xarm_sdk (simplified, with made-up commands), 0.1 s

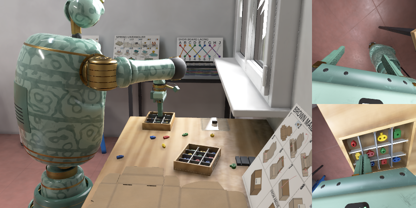R 520 28 40, 1 0 -100, -70 -71 -1, 2. L 347 402 132, 0 0 -100, 0 -100 0, 110. Base. Camera -401 -1282 574, 54 79 -29, 82 -57 -1
right.set_servo_cartesian([519.9, 28.2, 40.3, -179.4, -0.3, -44.7])
right.set_gripper_position(14)
left.set_servo_cartesian([347.1, 402.4, 131.7, 180.0, 0.0, 0.0])
left.set_gripper_position(850)
base.move(0.0, 0.0, 0.0)

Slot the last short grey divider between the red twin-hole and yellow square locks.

right.set_servo_cartesian([518.6, 28.8, 39.3, -179.4, -0.2, -44.7])
right.set_gripper_position(0)
left.set_servo_cartesian([347.2, 402.5, 131.5, 180.0, 0.0, 0.1])
